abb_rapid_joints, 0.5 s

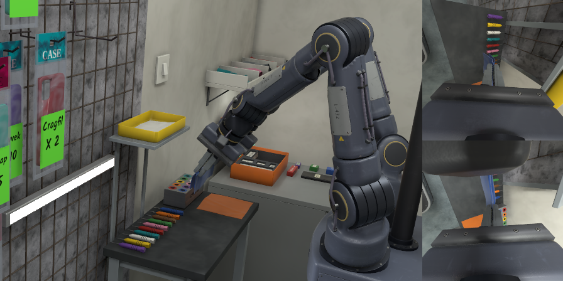R joints -30 30 5 108 -58 36 -19, 490 -4 216, 52 8 -85, 85 5 52, 2. L joints -43 22 -24 116 -45 26 -33, 484 106 216, 52 -2 -85, 85 5 52, 3. Torso joints 507. Base. Camera -66 1416 713, 36 -89 -28, -91 -40 10
T_ROB_R: MoveAbsJ [-30.4,30.3,4.7,107.9,-58.3,36.3,-19.2], vmax, fine, tool0;
T_ROB_R: g_MoveTo 2.3;
T_ROB_L: MoveAbsJ [-42.5,21.9,-23.6,116.0,-44.6,26.3,-33.5], vmax, fine, tool0;
T_ROB_L: g_MoveTo 3.3;
Set_torso [507.1];
Set_base [0.0,0.0,0.0];

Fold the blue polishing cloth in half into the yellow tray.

T_ROB_R: MoveAbsJ [-37.2,28.0,5.7,103.4,-60.2,42.1,-15.9], vmax, fine, tool0;
T_ROB_R: g_MoveTo 3.2;
T_ROB_L: MoveAbsJ [-45.1,10.8,-25.9,116.9,-50.6,30.5,-34.0], vmax, fine, tool0;
T_ROB_L: g_MoveTo 3.9;
Set_base [0.0,-0.1,0.0];
